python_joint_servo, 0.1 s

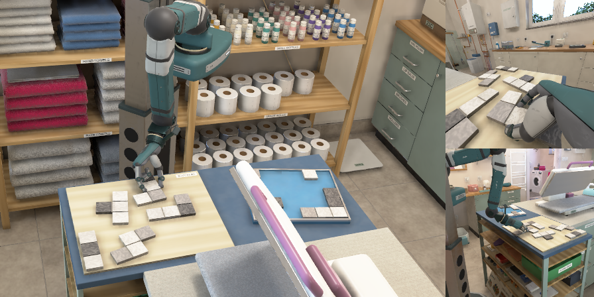R joints 80 66 129 -71 59, 173 -447 883, 59 -39 -71, -56 -83 0, 26, tips 16 19 124, 15 74 125, 7 45 63. Torso joints 784. Base. Camera 908 -1768 2099, -30 77 -57, 90 42 10
arm.servo_j([1.404, 1.146, 2.256, -1.231, 1.033])
arm.gripper.move(0.026)
arm.move_thumb(0.016, 0.019, 0.124)
arm.move_index(0.015, 0.074, 0.125)
arm.move_middle(0.007, 0.045, 0.063)
torso.move(0.784)
base.move(0.000, 0.000, 0.000)

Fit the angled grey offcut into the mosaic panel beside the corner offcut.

arm.servo_j([1.403, 1.109, 2.256, -1.142, 0.957])
arm.gripper.move(0.011)
arm.move_thumb(0.017, 0.039, 0.120)
arm.move_index(0.018, 0.054, 0.120)
